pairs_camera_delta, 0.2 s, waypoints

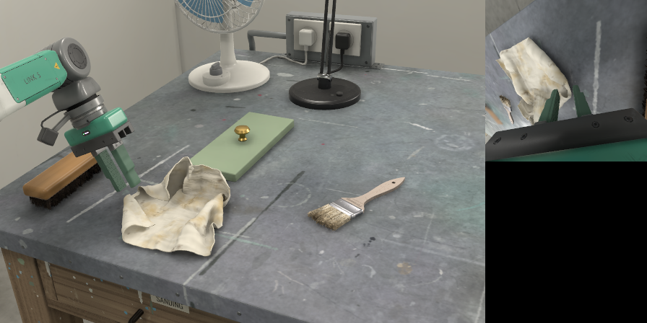R -202 34 1065, 43 87 25, -78 23 58, 26. Base. Camera 563, -5 -88 -47

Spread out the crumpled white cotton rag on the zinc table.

position x=-10 y=-21 z=-6 rotation rx=-0.1 ry=+0.0 rz=+0.1
